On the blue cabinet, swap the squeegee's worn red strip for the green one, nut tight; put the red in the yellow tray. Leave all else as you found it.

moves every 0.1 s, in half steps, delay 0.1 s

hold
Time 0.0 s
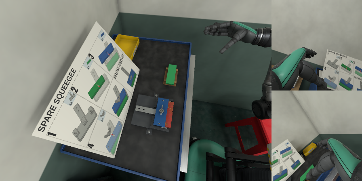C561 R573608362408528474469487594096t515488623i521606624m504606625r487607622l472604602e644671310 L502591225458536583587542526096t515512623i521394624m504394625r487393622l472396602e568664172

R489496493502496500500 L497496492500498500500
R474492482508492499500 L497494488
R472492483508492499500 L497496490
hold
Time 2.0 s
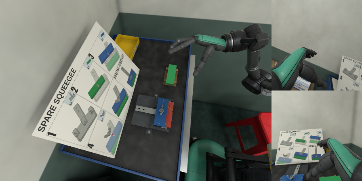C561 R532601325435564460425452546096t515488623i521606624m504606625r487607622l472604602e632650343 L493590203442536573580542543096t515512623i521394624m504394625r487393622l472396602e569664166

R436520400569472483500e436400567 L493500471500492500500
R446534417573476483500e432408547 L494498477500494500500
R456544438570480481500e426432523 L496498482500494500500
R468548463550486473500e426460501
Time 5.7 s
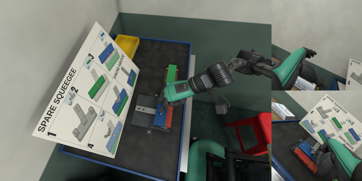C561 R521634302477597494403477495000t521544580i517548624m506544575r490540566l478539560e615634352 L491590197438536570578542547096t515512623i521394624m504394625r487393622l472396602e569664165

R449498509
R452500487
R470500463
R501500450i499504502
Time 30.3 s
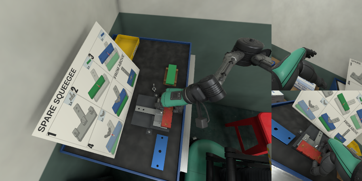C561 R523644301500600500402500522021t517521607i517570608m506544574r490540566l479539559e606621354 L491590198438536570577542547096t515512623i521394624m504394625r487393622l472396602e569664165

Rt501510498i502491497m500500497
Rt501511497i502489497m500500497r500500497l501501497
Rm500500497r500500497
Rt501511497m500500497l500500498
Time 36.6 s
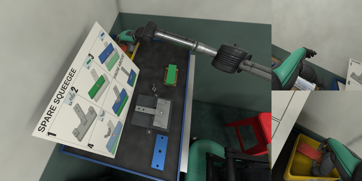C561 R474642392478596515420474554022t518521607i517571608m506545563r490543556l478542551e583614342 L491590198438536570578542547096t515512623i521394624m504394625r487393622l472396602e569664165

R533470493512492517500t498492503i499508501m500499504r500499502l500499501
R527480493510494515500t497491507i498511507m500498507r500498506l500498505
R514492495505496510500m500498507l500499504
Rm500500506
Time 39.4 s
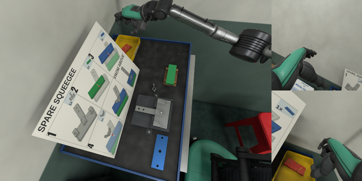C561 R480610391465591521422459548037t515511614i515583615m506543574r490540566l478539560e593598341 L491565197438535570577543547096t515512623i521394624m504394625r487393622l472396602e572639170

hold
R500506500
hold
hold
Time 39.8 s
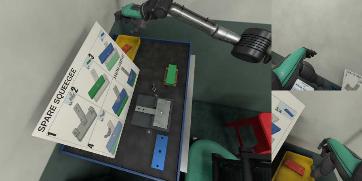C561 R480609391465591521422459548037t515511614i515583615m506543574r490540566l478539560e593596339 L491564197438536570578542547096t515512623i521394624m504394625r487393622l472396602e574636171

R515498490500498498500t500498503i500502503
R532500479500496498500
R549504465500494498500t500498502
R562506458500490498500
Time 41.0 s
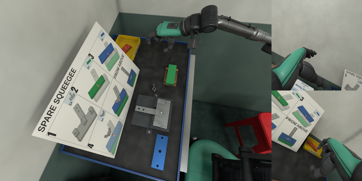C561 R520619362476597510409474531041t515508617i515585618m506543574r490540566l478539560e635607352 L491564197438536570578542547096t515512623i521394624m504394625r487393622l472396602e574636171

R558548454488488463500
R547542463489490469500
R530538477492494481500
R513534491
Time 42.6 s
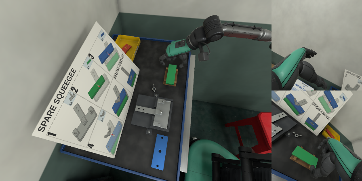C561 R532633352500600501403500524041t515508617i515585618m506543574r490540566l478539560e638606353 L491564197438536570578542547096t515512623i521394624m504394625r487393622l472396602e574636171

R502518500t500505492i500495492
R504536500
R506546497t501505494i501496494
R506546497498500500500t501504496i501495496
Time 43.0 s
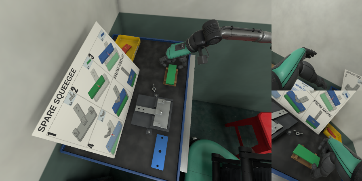C561 R533638352500600501403500524033t515513609i515580610m506543574r490540566l478539560e639607352 L491564197438536570578542547096t515512623i521394624m504394625r487393622l472396602e574636171

R502538500t501505498i501495498
R500528500t501504499i501496500
R500516500t501505499i501495500
Rt501504500i501495500
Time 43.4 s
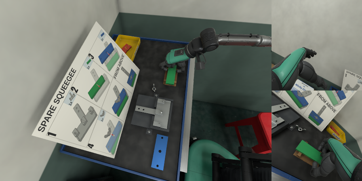C561 R533645351500600500403500524024t517520607i517573608m506543574r490540566l478539560e641609351 L491564197438536570578542547096t515512623i521394624m504394625r487393622l472396602e574636171

Rt500503500i500495500
Rt500499500i499500500
Rt499501499i500497498m500500499r500500499l500500499
Rt500506498i501493497m500500497r500500497l501500497
Rt501510497i502490496
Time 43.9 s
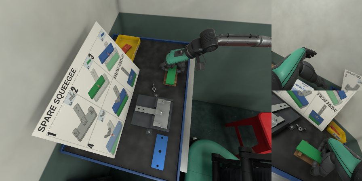C561 R533645352500600500403500524021t516521606i517571608m506543574r490540566l478539559e641609351 L491564197438536570578542547096t515512623i521394624m504394625r487393622l472396602e574636171

Rt501509498m500500497r500500497l501501497
Rt501511497i502489496m500500497r500500497l501501497
Rm500500497r500500497
R500498500m500500497r500500497l500500498
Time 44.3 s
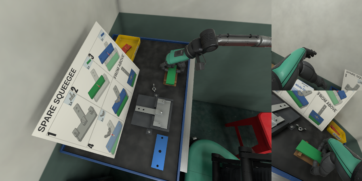C561 R533645352500600500403500524019t517522606i517570607m506544570r490540562l479540555e641609351 L491564197438536570578542547096t515512623i521394624m504394625r487393622l472396602e574636171

R500488500m500500497r500500497l500500498
R500476498
R499460494m500500497r500501498l500501498
R499450486
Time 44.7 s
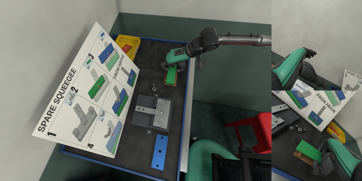C561 R533643351500600500403500524019t517523606i517570607m506544566r490540559l479540553e641609351 L491564197438536570578542547096t515512623i521394624m504394625r487393622l472396602e574636171

R496458458
R495476428m500501498r499501499l500501499
R493492406 L500500500
R490496398
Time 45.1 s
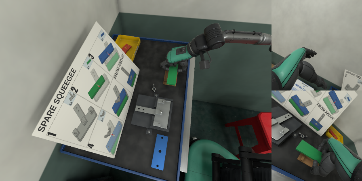C561 R532635341500600500403500524019t517523606i517570607m506544563r490541557l478541551e636610351 L491564198438536570577542547096t515512623i521394624m504394625r487393622l472396602e574636171

R490498395m500501500r500501499
R490498395
R492498398
R493498404
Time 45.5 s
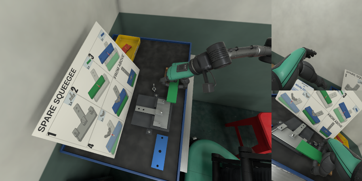C561 R530635322500600500403500524020t517523606i517570607m506545563r490542556l478542551e629615347 L491564198438536570577542547096t515512623i521394624m504394625r487393622l472396602e574636171

R494500416
R493502430
R496508454
R498514476
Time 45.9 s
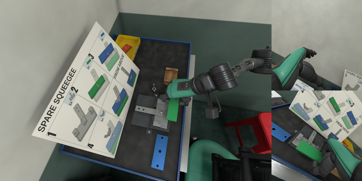C561 R528635304500600500403500524020t517523606i517570607m506545563r490542556l478542551e619620340 L491564197438536570577542547096t515512623i521394624m504394625r487393622l472396602e574636171

R501514492
hold
R500500500
hold
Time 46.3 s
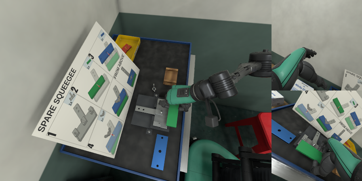C561 R528637301500600500403500524020t517523606i517570607m506545563r490542556l478542551e618622339 L491564198438536570578542547096t515512623i521394624m504394625r487393622l472396602e574636171

hold
hold
R494504503504500500500
R488512505510498497500
R486516505512498497500
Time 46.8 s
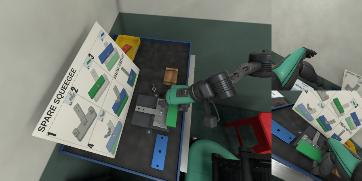C561 R527638301501600502403500523020t517523606i517570607m506545563r490542556l478542551e618622338 L491564198438536570577542547096t515512623i521394624m504394625r487393622l472396602e574636171

R488516503512498499500
R490514503
R496512500
R497508494
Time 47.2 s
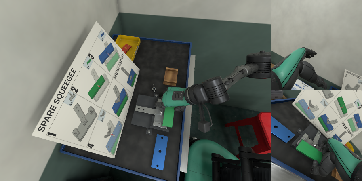C561 R525641302502600508403500522020t517523606i517570607m506545563r490542556l478542551e616622337 L491564198438536570578542547096t515512623i521394624m504394625r487393622l472396602e574636171

R497504488498500500500
R497506490492500501500
R499510494486500503500
R498510498488500503500
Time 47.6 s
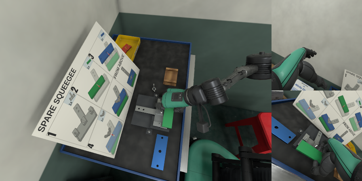C561 R524643301501600505403500523020t516523606i517570607m506545563r490542556l478542551e616622337 L491564198438536570578542547096t515512623i521394624m504394625r487393622l472396602e574636171

R496506498492500503500
R492502501496500500500
R490500501
hold
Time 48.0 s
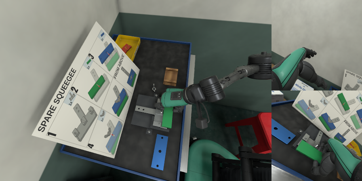C561 R523644301500600500403500523020t516522607i517569607m506545563r490542556l478542551e618623337 L491564198438536570577542547096t515512623i521394624m504394625r487393622l472396602e574636171

Ri501490497
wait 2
Rt501506498i501495499
R496496500t500500499i500499500
Rt500499500i500501500
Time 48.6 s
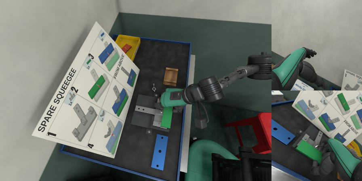C561 R523644302500600500403500523020t517522607i517569607m506545563r490542556l478542551e618623337 L491564198438536570577542547096t515512623i521394624m504394625r487393622l472396602e574636171

R496492500t500498500i500502499e494492505
R498480498t500498500i500502499
R498464496t500498500i500503500
R494454482t498492503i498508503m500499504r500500503l500499503
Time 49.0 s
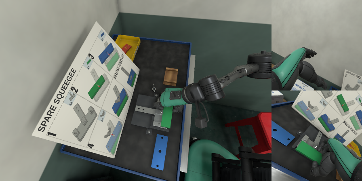C561 R523641301500600500403500523024t516519607i517571607m506545563r490542556l478542551e616622337 L491564198438536570577542547096t515512623i521394624m504394625r487393622l472396602e574636171

R491452465t498488510i498513511m500498507r500499504
R485468433t499487514i499514515m500498507r500497504l501498506
R479488410t500492511i500509511m500500506r500499505l500499504
R476498396m500500505r500499505l500500503
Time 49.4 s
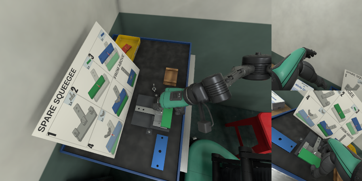C561 R520634291500600500403500522044t515506620i515587621m506543570r490540561l479540556e605622331 L491564198438536570577542547096t515512623i521394624m504394625r487393622l472396602e574636171

R476500398r500501503l500500502
R479500410r500500502
R483504427r500500502l501500501
R490514455l501500501
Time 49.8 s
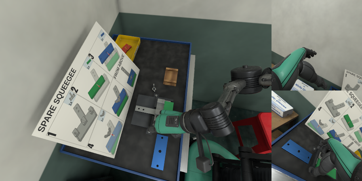C561 R515634272500600500403500523046t515505623i515589623m506543574r490540565l478540558e595623318 L491564197438536570577542547096t515512623i521394624m504394625r487393622l472396602e574636171

R496524478
R499518494l500499501
R500508500
hold
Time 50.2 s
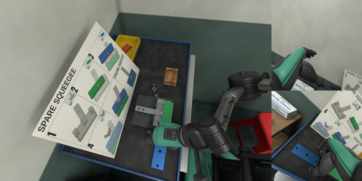C561 R514637267500600500403500522046t515504623i515589623m506543574r490540566l479539559e594624316 L491564198438536570578542547096t515512623i521394624m504394625r487393622l472396602e574636171

hold
R497514488498502500500t500502498i500497496
R496530476498504500500t500505493i500495493e499504490
R495542474i500496492e501508488
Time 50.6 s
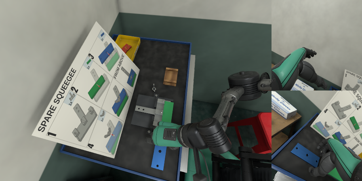C561 R513638267500600500403500523045t515505622i515587622m506543574r490540566l479539560e595625316 L491564198438536570578542547096t515512623i521394624m504394625r487393622l472396602e574636171

R496542478500502502500t500505491i500496492
R497540488t500505492i500496493
R500528496t501505492i501496494
R500516500t501505495i501496496
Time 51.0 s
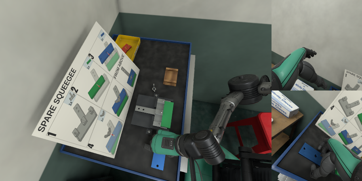C561 R512647262500600500403500525035t515512612i515580611m506543574r490540566l479539560e595627314 L491564197438536570578542547096t515512623i521394624m504394625r487393622l472396602e574636171

Rt501504497i501496498
R500502500t500505499i500496500
Rt500505500i500495500
Rt500502500i500495500
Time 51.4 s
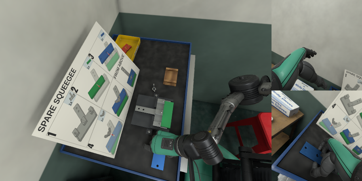C561 R512649262499600500403500525027t516518606i516575607m506543574r490540566l479539560e596627313 L491564198438536570578542547096t515512623i521394624m504394625r487393622l472396602e574636171

Rt500502499i500497499r500500499
Rt501506498i501494498m500500497r500500497l501501498
Rt501510498i501492497
Rm500500497r500500497l501500497
Ri502491497m500500497r500500497l500500497
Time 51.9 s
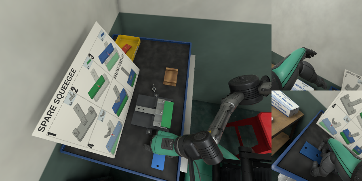C561 R512649262499600500403500525024t516520606i516574607m506543572r490540564l479540558e596627313 L491564198438536570578542547096t515512623i521394624m504394625r487393622l472396602e574636171

R500498500t501509498m500500497r500500497
R500488500m500500497r500500497l500500498
R500474500m500500497r500500497l501501498
R500454500
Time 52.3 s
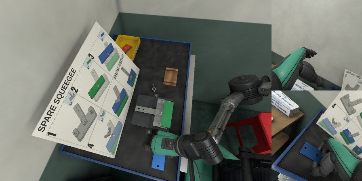C561 R512648262500600500403500525024t516520606i517574607m506543568r490540560l479540554e595627313 L491564198438536570578542547096t515512623i521394624m504394625r487393622l472396602e574636171

R500440504m500500497r500501498l500501498
R502432522
R504432544
R505454574m500501498r499501498l500501499
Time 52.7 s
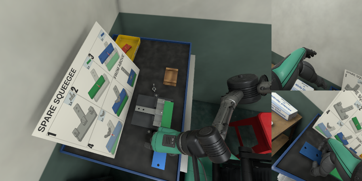C561 R512637264499600500403499525024t517520606i517574607m506543565r490541558l479541552e593624314 L491564197438536570578542547096t515512623i521394624m504394625r487393622l472396602e574636171

R508480598e532488561
R511496607500498498500e545490568
R510496604m500501500r500502499l500500499e546490562
R509496590e541490550
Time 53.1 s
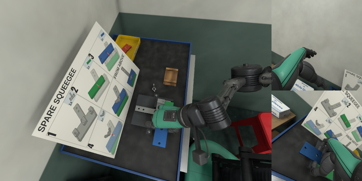C561 R515631285500600499403500524024t517520606i517574607m506544563r490542556l478542551e601621328 L491564198438536570578542547096t515512623i521394624m504394625r487393622l472396602e574636171

R505498572
R504508546502500500500
R503518526
R501514510
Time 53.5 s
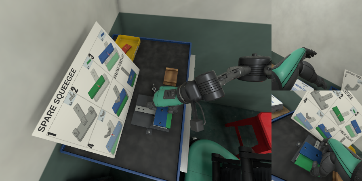C561 R516632297500600499403500524025t517520606i517574607m506545563r490543556l478542551e606620333 L491564198438536570578542547096t515512623i521394624m504394625r487393622l472396602e574636171

hold
hold
hold
hold
hold
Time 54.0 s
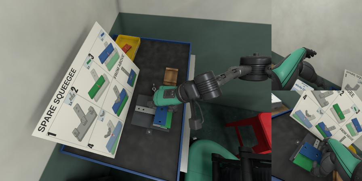C561 R516634298500600500403500524025t517520606i517574607m506545563r490543556l478542551e607621334 L491564198438536570578542547096t515512623i521394624m504394625r487393622l472396602e574636171

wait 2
R502506500496500500500
R504516500
R504520500496500500500
R502518500
R500516500
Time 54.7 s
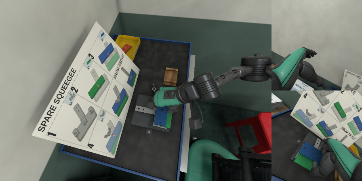C561 R516637298500600498403500524025t517520606i517574607m506545563r490543556l478542551e609622334 L491564198438536570578542547096t515512623i521394624m504394625r487393622l472396602e574636171

R500516500
R500516500
R500510500
R502504500
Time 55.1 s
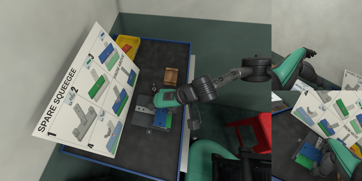C561 R516640298500600497403500524025t517520606i517574607m506545563r490543556l478542551e611623334 L491564198438536570578542547096t515512623i521394624m504394625r487393622l472396602e574636171

hold
hold
hold
R500498500500508502500
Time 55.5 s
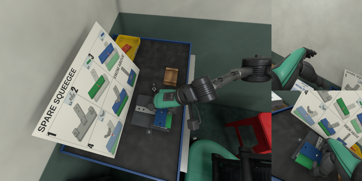C561 R516641298500600497403500524025t517520606i517574607m506545563r490543556l478542551e611623334 L491564198438536570578542547096t515512623i521394624m504394625r487393622l472396602e574636171

R500498500500514502500
R500498498500512500500
R500498498500502500500
R502498500500486500500
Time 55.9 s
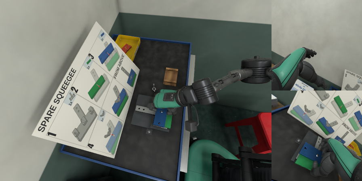C561 R516641298499600497405500530025t516520606i517574607m506545563r490543556l478542551e610623333 L491564198438536570578542547096t515512623i521394624m504394625r487393622l472396602e574636171

R502498500500474500500
R500498500500478500500
R500500500500492500500
R500500500500506500500
